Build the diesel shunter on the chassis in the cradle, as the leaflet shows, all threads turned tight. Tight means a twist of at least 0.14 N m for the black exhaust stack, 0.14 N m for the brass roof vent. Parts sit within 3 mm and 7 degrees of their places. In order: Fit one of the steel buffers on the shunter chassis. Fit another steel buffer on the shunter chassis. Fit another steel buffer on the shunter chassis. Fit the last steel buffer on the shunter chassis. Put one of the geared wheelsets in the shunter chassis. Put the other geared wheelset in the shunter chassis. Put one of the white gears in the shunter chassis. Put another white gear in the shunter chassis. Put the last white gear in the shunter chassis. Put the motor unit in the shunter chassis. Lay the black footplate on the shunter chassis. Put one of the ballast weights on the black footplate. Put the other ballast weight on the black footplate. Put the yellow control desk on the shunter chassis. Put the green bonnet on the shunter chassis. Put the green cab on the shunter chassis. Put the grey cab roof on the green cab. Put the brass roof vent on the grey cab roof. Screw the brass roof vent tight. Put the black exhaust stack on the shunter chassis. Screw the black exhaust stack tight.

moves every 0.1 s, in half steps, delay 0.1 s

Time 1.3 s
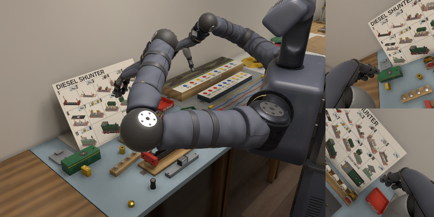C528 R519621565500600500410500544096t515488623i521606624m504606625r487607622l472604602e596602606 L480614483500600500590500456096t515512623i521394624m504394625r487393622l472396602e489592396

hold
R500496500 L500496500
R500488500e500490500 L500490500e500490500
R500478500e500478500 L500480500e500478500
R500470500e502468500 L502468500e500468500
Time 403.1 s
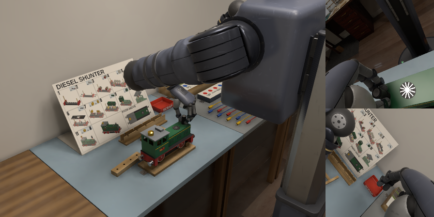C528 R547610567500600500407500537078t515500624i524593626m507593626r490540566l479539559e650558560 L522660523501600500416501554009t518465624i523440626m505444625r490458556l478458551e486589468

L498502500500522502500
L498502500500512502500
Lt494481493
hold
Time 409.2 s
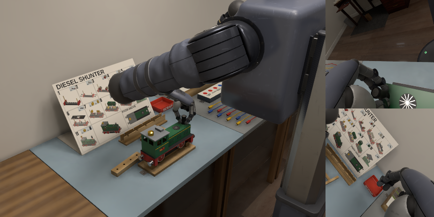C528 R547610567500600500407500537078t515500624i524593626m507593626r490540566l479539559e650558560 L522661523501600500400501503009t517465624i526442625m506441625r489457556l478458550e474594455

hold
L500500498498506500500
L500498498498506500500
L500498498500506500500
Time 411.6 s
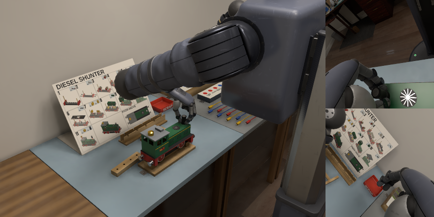C528 R547610567500600500407500537078t515500624i524593626m507593626r490540566l479539559e650558560 L522661523500600500403500523010t517465624i523440625m506441625r489457556l478458550e478593459

L500500498498508502500
L500498496500506502500
L498500496500506500500
L498500498498508500500
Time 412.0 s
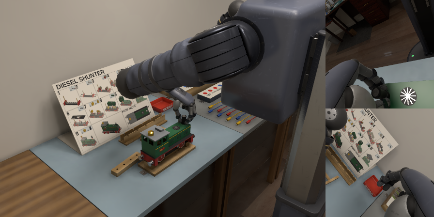C528 R547610567500600500407500537078t515500624i524593626m507593626r490540566l479539559e650558560 L522661523500600500404500527010t517465624i523440625m506441625r489457556l478458550e479592460

L500500498498508500500t494470486i497519492
L500500496500508500500
L498498496500508502500
L498498498498508502500
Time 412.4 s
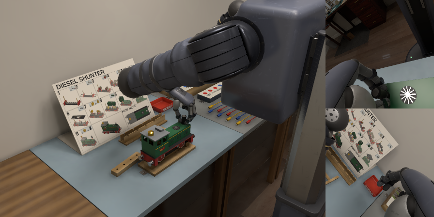C528 R547610567500600500407500537078t515500624i524593626m507593626r490540566l479539559e650558560 L522661523500600500405500532010t517465624i523440625m506441625r489457556l478458550e480592462

L498500498498506500500t493470486
L498500496500506500500
L498500496500508500500
L498500498500508502500
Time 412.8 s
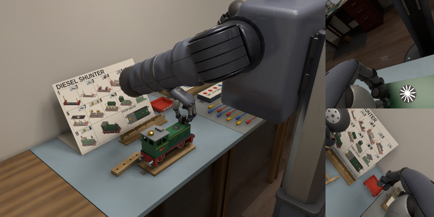C528 R547610567500600500407500537078t515500624i524593626m507593626r490540566l479539559e650558560 L522661523501600500407501536010t517465624i523440625m506441625r489457556l478458550e481592463

L500500498498508502500
L498500498498508502500
L498500498500508500500
L498500498500508500500t492470486
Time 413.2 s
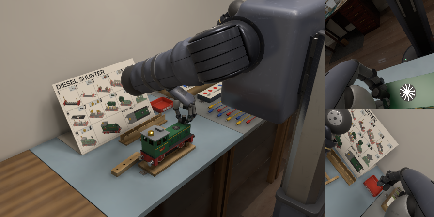C528 R547610567500600500407500537078t515500624i524593626m507593626r490540566l479539559e650558560 L522661523500600500409500540010t517465624i523440625m506441625r489457556l478458550e482592464

hold
L498498498498506502500
L498500498500508502500
L498500498500510502500
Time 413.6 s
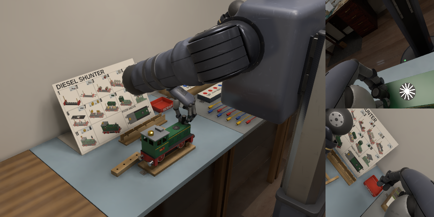C528 R547610567500600500407500537078t515500624i524593626m507593626r490540566l479539559e650558560 L522661523500600500410500544010t517466624i523440625m506441625r489457556l478458550e483591465

L498498498500508500500e503490508
L498500498498508500500
L498500498498508502500
L498498498500508502500t491470486
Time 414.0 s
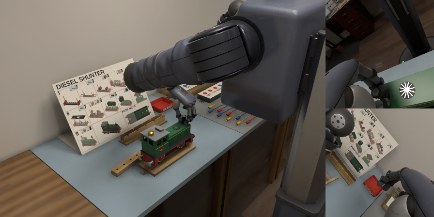C528 R547610567500600500407500537078t515500624i524593626m507593626r490540566l479539559e650558560 L522661523501600500412501548010t516466624i523440625m506441625r489457556l478458550e484590466

L498498496500508502500
L498500496500508500500
L494498497500506500500t515479491i498516494m499512494
L492498499500506502500
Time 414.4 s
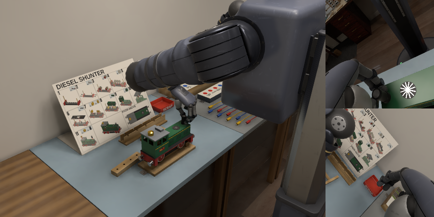C528 R547610567500600500407500537078t515500624i524593626m507593626r490540566l479539559e650558559 L523661523501600500415501553000t502453618i523442625m507444624r489457556l478458550e485590467

L492498499500506502500
L492498497500506502500
L492498497502506502500t514480491i496517493m499512493
hold
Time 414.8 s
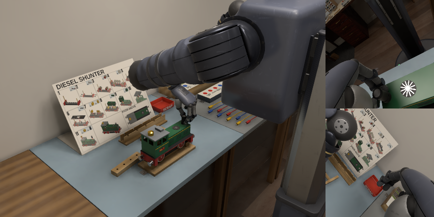C528 R547610567500600500407500537078t515500624i524593626m507593626r490540566l479539559e650558559 L523661523501600499418501557000t503453619i524442625m507445624r489457556l478458550e487590469

hold
hold
L498500498500500500500
hold
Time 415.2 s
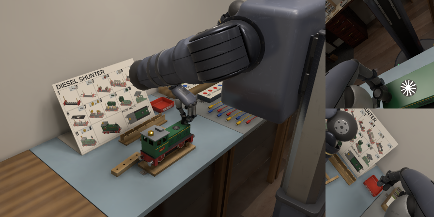C528 R547610567500600500407500537078t515500624i524593626m507593626r490540566l479539559e650558560 L523661523501600499418501557000t504454619i523442625m508445624r489457556l478458550e488590469

hold
hold
L500500498500500500500
hold
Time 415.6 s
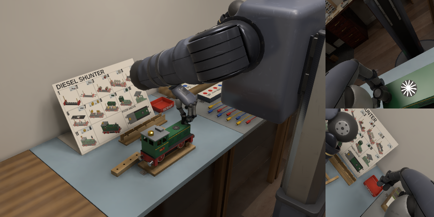C528 R547610567500600500407500537078t515500624i524593626m507593626r490540566l479539559e650558560 L523661523501600498418502557000t504454619i523442625m508445624r489457556l478458550e488590469

Lt512480491m497512494
L498500500t512481491m497511494
L500500500500500500500t511481490
hold
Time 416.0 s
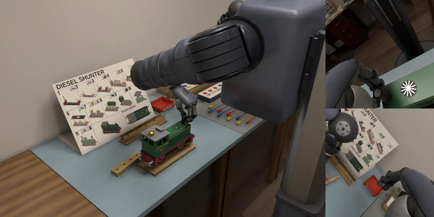C528 R547610567500600500407500537078t515500624i524593626m507593626r490540566l479539559e650558560 L523661523502600497418503557000t504453619i522443625m506445624r489457556l478458550e489590470

Li498516494
Lt511482491m499510495
hold
Lt506491495i499509497m500504498
Lt500502498i499500499m501498501
Lt500504499i499498500m501495502
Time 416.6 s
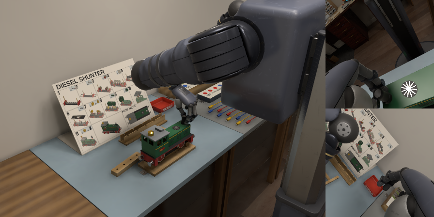C528 R547610567500600500407500537078t515500624i524593626m507593626r490540566l479539559e650558560 L523661523502600497418503557000t503455618i524444625m506445624r489457556l478458550e489590470

Lt500505499i499496500m500494501
Lt500505500i500496500m500495500
Lt502509503i500493500m500493500r500501502l500501501
Lt507517505i500489500m500489500r500502503l500501503
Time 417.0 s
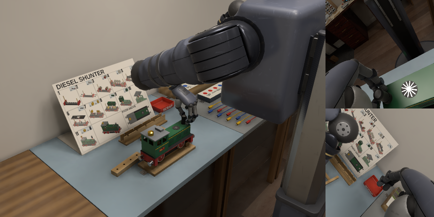C528 R547610567500600500407500537078t515500624i524593626m507593626r490540566l479539559e650558560 L523661523502600498418503557008t503461618i523438625m507438625r490457556l478458551e489590470

Lt509516505r501503505l501502506
Lt508511504i501494500m500494501r500501506l501500504
Lt505505502r500500504l500500502
Lm500499500r500499503l500500502
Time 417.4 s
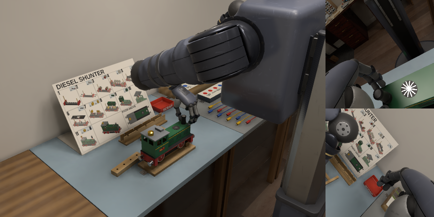C528 R547610567500600500407500537078t515500624i524593626m507593626r490540566l479539559e650558560 L523661523502600498418503557034t513477623i524429625m507428626r490459563l478460556e489590470

Lt502501501r500500502
Lt502500501m500500499r500500502
Ll500500502
Lr500501501
L496500498502494502500t501499500i500501500r500501501l501501502
L491498495504480502500t501493499i500504499m499503499r500500499l501501500
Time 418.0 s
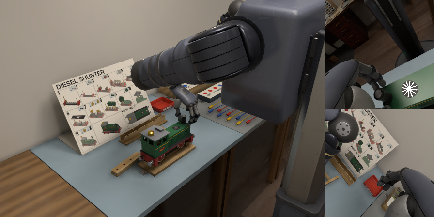C528 R547610567500600500407500537078t515500624i524593626m507593626r490540566l479539559e650558560 L523661523501600498418502557034t515478624i524429625m507428625r490460565l478460559e488590469

L489496495504470502500t501486497i499507499m499507498r500500497l501500498
L493498495502466500500t502477494i499511498m499511497
L498500498500470500500t500503501i500500501m500500501r500500502l500500501
L502502500500482500500t500502501i500498500m500498501r500500502
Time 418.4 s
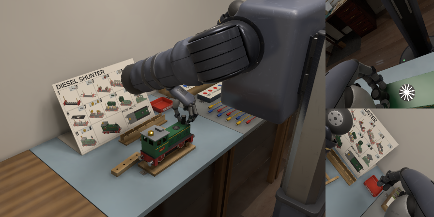C528 R546610567500600500407500537078t515500624i524593626m507593626r490540566l479539559e650558560 L521660522500600500407500537012t515464622i523437624m506436623r490460563l479460557e481592462

L504502500500490498500t500511502i501495501m501496502r500500502
Lt500506501r500500501
Lt500504501m500500501
Lt500497500i500502500m500503500
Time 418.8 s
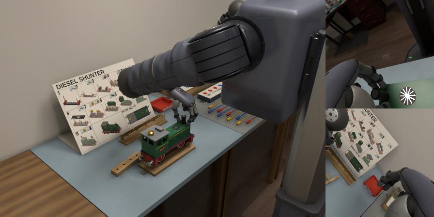C528 R547610567500600500407500537078t515500624i524593626m507593626r490540566l479539559e650558560 L522660523500600500405500531027t515474624i524432625m507432625r490460566l478461559e480592461

Lt500495500i500504500m500505500
Lt500495500i500504500m500505500
Lt500496500i500504500m500505500
Lt500497500i500504500m500505500
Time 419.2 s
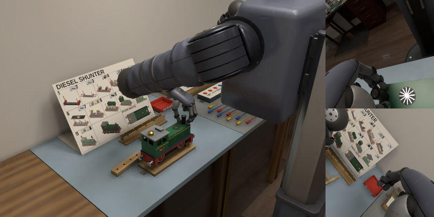C528 R547610567500600500407500537078t515500624i524593626m507593626r490540566l479539559e650558560 L522661523500600500405500531018t515470624i524436625m506437625r490460566l478461559e480592461

Lt500496500i500504500m500505500
Lt500501500i500504500m500500499
Li500504500m500499499
Li500505500
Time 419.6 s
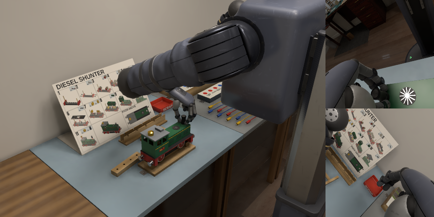C528 R547610567500600500407500537078t515500624i524593626m507593626r490540566l479539559e650558560 L522660523501600500405500531015t515469625i524440625m506439625r490460566l478461559e480592461

Lt500494498i499502499m500503499
Lt501483495i498506497m499508497r500500497l501500498
Lt501483495i498506497m499508497
Lt501483495i498508497m499508497r500500497l501500497
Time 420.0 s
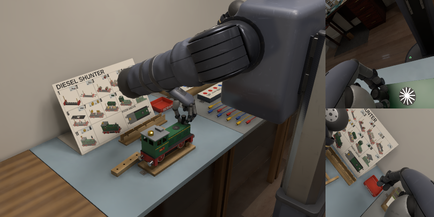C528 R547610567500600500407500537078t515500624i524593626m507593626r490540566l479539559e650558560 L522661523500600500405500531011t515467624i524442625m506440625r490460564l479461558e480592461

Lt502481493i498510496m500510496r500500497l501500497
Lt502479493i498511496r500500497
Lm500510496r500500497l500500498
Lr500500497l500500498
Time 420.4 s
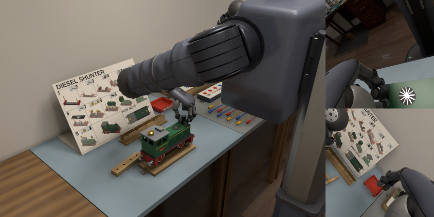C528 R547610567500600500407500537078t515500624i524593626m507593626r490540566l479539559e650558560 L522661523500600500405500531010t516466624i524442625m506440625r490460561l479461555e480592461

Ll500500498
L500500498500502500500r500499497l500499498
L500500498500504500500
hold
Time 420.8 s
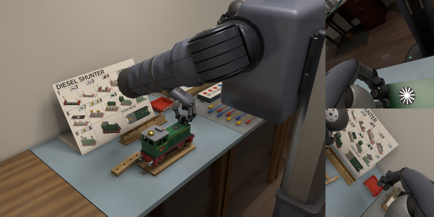C528 R547610567500600500407500537078t515500624i524593626m507593626r490540566l479539559e650558560 L522661523501600500405500532010t516466624i524442625m506440625r490459557l479460552e480592461

L500500500500504502500t501479492i498510496r499499499l500499499
hold
L500500498500504500500
Lt501478491i498511496m500511495r500498499l500499499
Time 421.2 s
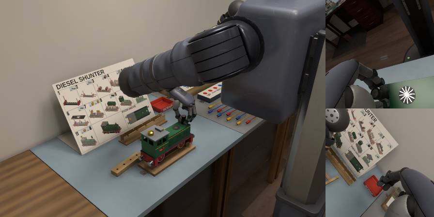C528 R547610567500600500407500537078t515500624i524593626m507593626r490540566l479539559e650558560 L522661523500600500406500535010t516466624i524442625m506440625r490459557l478459552e481592462

L500500500500504500500t501475489i498512495m500513494
L500500500500504500500t502472487i497514494m499514493
L500500498500504500500t502471487m499515493
L500498498500504500500t501471487
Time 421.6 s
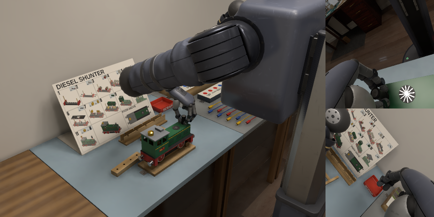C528 R547610567500600500407500537078t515500624i524593626m507593626r490540566l479539559e650558560 L522661523500600500407500537009t516466624i524442625m505441625r490457556l478458551e481592463

L500498500500504500500
L500500500500504500500
L500500498500506500500
L500500498500506500500
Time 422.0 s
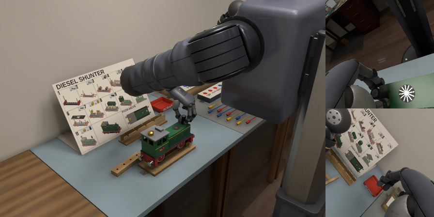C528 R547610567500600500407500537078t515500624i524593626m507593626r490540566l479539559e650558560 L522661523500600500408500540010t516466624i523442625m506440625r490457556l478458551e482592463

L500500500500504500500
L500500500500504500500
L500500500500506500500
L500500500500506500500
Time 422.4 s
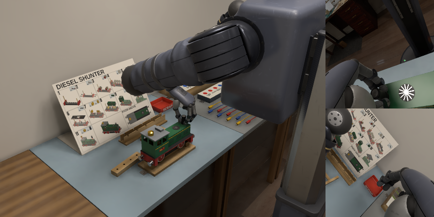C528 R547610567500600500407500537078t515500624i524593626m507593626r490540566l479539559e650558560 L522661523500600500410500543010t517466624i523442625m506441625r490457556l478458551e483591464

L500500500500504500500
L500500500500504500500t499471487
L500500498500506500500
L500500498500506500500
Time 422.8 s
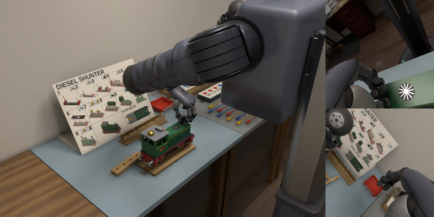C528 R547610567500600500407500537078t515500624i524593626m507593626r490540566l479539559e650558560 L522661523500600500411500546010t517466624i523442625m506441625r490457556l478458551e484591465

L500500500500504500500
L500500500500504500500
L500498500500506500500
L500500500500506500500t497471487
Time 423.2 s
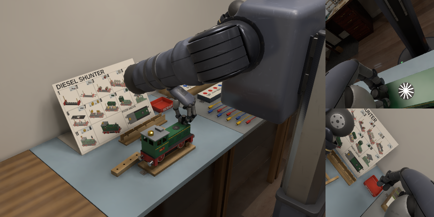C528 R547610567500600500407500537078t515500624i524593626m507593626r490540566l479539559e650558560 L522661523500600500413500549010t517466624i523442625m506441625r490457556l478458551e484591466

L500500500500506500500
hold
L500500500500504502500
L500500500500506500500
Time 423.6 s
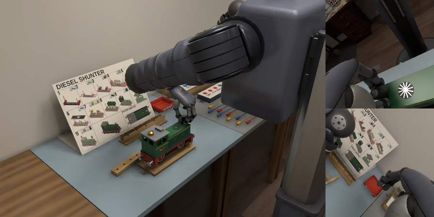C528 R547610567500600500407500537078t515500624i524593626m507593626r490540566l479539559e650558560 L522661523500600500415500552010t517466624i523442625m506441625r490457556l478458551e485591466

L500500500500506500500
L500500500500506500500
hold
L500500500500504500500t496471487i498514495
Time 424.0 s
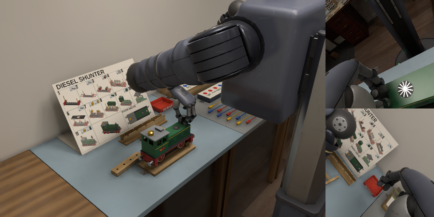C528 R547610567500600500407500537078t515500624i524593626m507593626r490540566l479539559e650558560 L522661523500600500416500555010t517466624i523442625m506441625r490457556l478458551e486591467

L500500500500506500500
L500500500500506500500
L500500500500506500500
L500500500500506500500t495472487i497513495e503492506
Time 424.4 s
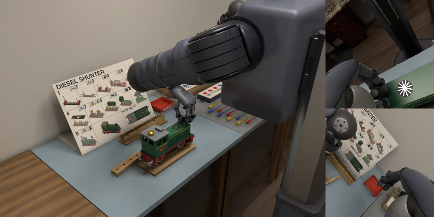C528 R547610567500600500407500537078t515500624i524593626m507593626r490540566l479539559e650558560 L521661523500600500419500558009t517465624i524442625m506441625r490457556l478458551e487590468

L502500500500506500500
L502500500500506500500
hold
L502500500500504500500
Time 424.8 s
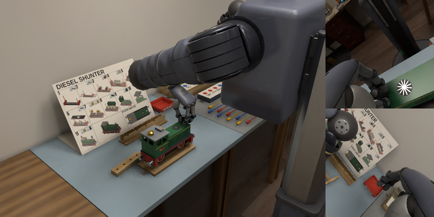C528 R546610567500600500407500537078t515500624i524593626m507593626r490540566l479539559e650558560 L521661523500600500421500561009t517465624i524443625m506440625r490457556l478458551e487589469

L502500500500506500500t494472487i498512495m500515492
hold
hold
hold
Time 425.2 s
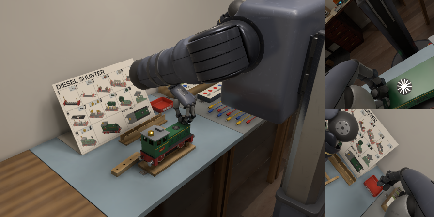C528 R546610567500600500407500537078t515500624i524593626m507593626r490540566l479539559e650558560 L521661523500600500422501562009t518466624i525443625m506440625r490457556l478458551e488589469

Lt492472487i497510496
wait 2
Lt496484494i498506498m500509496
Lt500499500i500501500m500501500
Lt500501500i500499500m500499500
Lt499502500i500498500m500497500
Lt499503500i500496500m500496500
Lt498506500i500492500m500493500r500501502l500501501
Lt497507500i500492500m500495500r500502504l500502504
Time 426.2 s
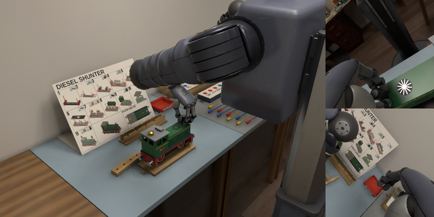C528 R547610567500600500407500537078t515500624i524593626m507593626r490540566l479539559e650558560 L522661523500600500422500563016t518469624i525439625m506437625r490457556l478458551e488589469

Lt498504500i499495500r500501503l501503504
Li499498500r500501506l501501505
Lt499500500
Lr500500504l500500503
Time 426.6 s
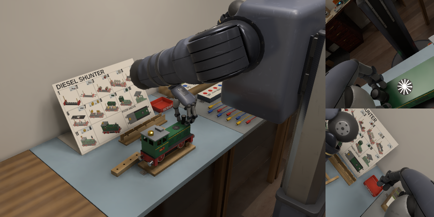C528 R547610567500600500407500537078t515500624i524593626m507593626r490540566l479539559e650558560 L522661523500600500422500563027t516474624i524433625m506432625r490459562l478461556e488589469

Lr500500502
Lr500500502l500500502
hold
Ll501500501
L500498500500494500500r500501501
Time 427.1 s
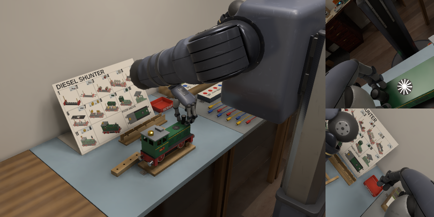C528 R547610567500600500407500537078t515500624i524593626m507593626r490540566l479539559e650558560 L522661523500600500422500563027t515474624i524433625m506432625r490459565l478461559e488589469

L500498500500478500500
L500498500500460500500
L500500498500446500500
L498500498500446500500e455508457
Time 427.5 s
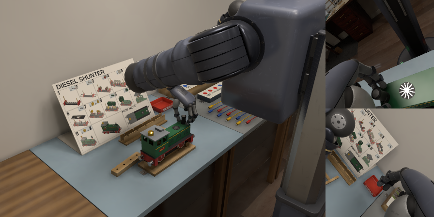C528 R547610567500600500407500537078t515500624i524593626m507593626r490540566l479539559e650558560 L522660523500600499408500539027t515474624i524433625m506432625r490460566l479461559e482592464

L498500498500460500500
L500500500500476500500t500495500i500504500m500505500
hold
L502500500i500505500m500505500
